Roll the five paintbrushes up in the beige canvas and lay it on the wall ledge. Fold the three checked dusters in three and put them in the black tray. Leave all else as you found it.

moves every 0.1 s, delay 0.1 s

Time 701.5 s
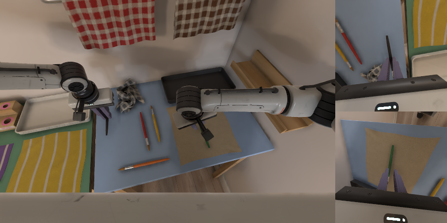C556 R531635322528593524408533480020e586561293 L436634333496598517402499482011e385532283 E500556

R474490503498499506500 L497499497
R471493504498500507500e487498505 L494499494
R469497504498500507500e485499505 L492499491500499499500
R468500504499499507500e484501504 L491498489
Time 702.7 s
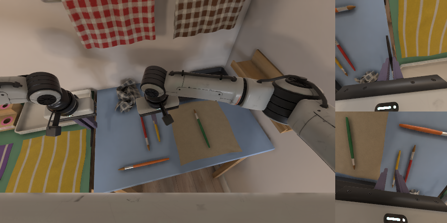C556 R485632326499599517403504475027e560562297 L420631318496599517402500478011e369530266 E500556

R489509503500500502500 L496499496e495504493
R495510502
R499509502
R500507501
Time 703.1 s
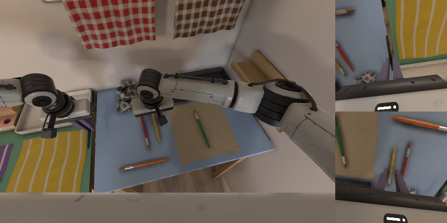C556 R486637329497599516403501476027e560565296 L423631319496599516402500479011e372533266 E500556

R500504501
hold
hold
hold
R500503500500500501500
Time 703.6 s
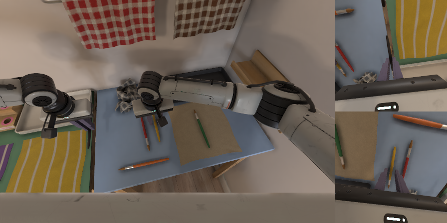C556 R486638329497599517403501476027e560566296 L423631319496599516402500479011e372533266 E500556

R500506501
R500507501
R499506501
R499506501
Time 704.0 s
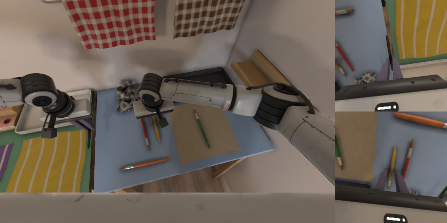C556 R486641329496599516403500476027e560567295 L423631319496599516402500479011e372533266 E500556

R500506501501500501500
hold
R500501500500500500500
hold
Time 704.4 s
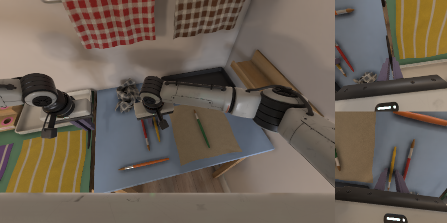C556 R486643329495598517403500476027e560568295 L423631319496599516402500479011e372533266 E500556

R500500500500500500492
hold
hold
hold
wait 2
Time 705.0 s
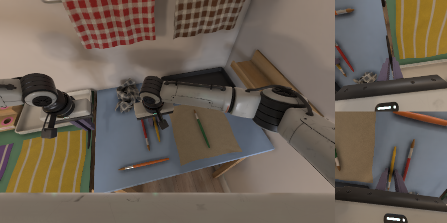C556 R486643330495598517403500476019e560568295 L423631319496599516402500479011e372533266 E500556

R500500500500500500491
hold
hold
hold
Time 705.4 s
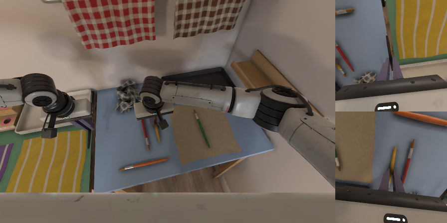C556 R486643330495598517403500476011e560568295 L423631319496599516402500479011e372533266 E500556

R500500500500500500494
R500500500500500500494
R500500500500500500494
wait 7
R500499500
R500497500
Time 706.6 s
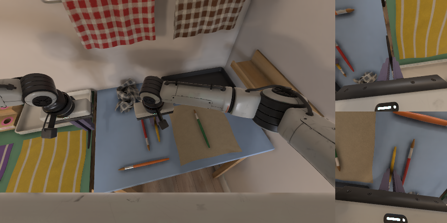C556 R486643330495598517403500476011e560568295 L423631319496599516402500479011e372533266 E500556

R501494499
R502492499
R502490499
R502489499
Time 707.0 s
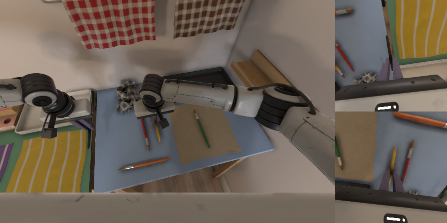C556 R487640329495598517403500476011e561567295 L423631319496599516402500479011e372533266 E500556

R506489498500500498500
R511491497500500497500e506492503
R518493497501500495500e509492503
R526495497502501493500e512493502
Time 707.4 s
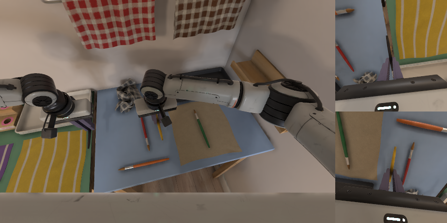C556 R490636328498598518403503476011e563565296 L423631319496599516402500479011e372533266 E500556

R532497496502501491500
R537498496502501489500
R538499496502501489500
R538499496502501489500
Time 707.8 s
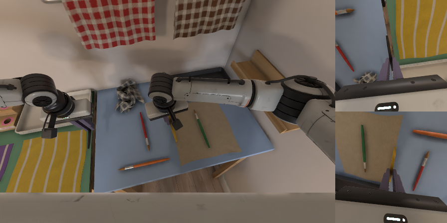C556 R505634326512597521404517478011e569563297 L423631319496599516402500479011e372533266 E500556

R538498495503500489500
R537498495503500489500
R534500496502501490500e511494500
R530501497501501492500
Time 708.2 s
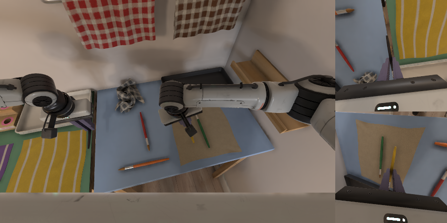C556 R521634324528593525408533479011e576561296 L423631319496599516402500479011e372533266 E500556

R522502497501501494500
R515505497501501496500
R510507497
R507508498
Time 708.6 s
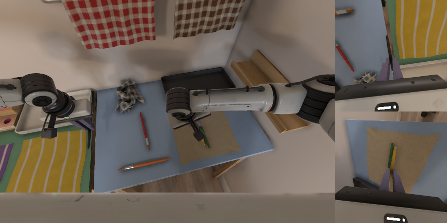C556 R530635323535590526411540481011e579560295 L423631319496599516402500479011e372533266 E500556

R505508498
R503507499
R502506499
R501506499
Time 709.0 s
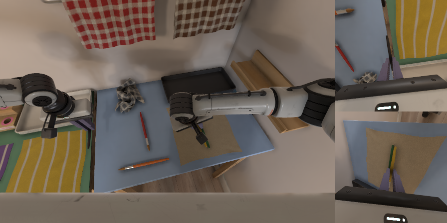C556 R532638322535590526411541481011e581562294 L423631319496599516402500479011e372533266 E500556

R501505500
R500504500
R500502500
R500501500
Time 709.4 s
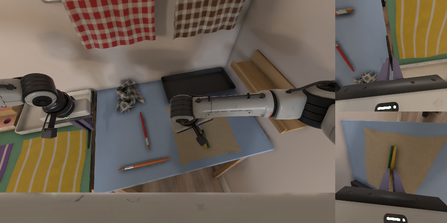C556 R533640322535590526410540481011e581563294 L423631319496599516402500479011e372533266 E500556

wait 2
R500500500500500500508
R500500500500500500510
R500500500500499500507
hold
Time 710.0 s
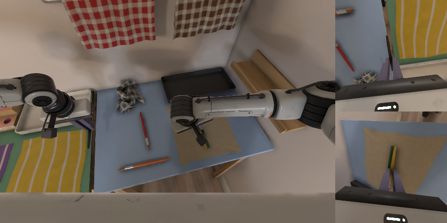C556 R533641322535590526410540481020e581563294 L423631319496599516402500479011e372533266 E500556

hold
hold
hold
hold
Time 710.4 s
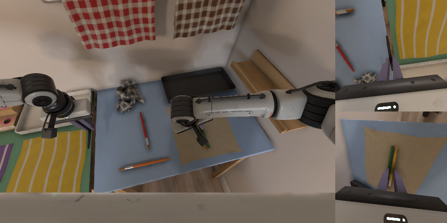C556 R533641322535590526411540480018e582563294 L423631319496599516402500479011e372533266 E500556

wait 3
R500499499
hold
R499497499
R498495499
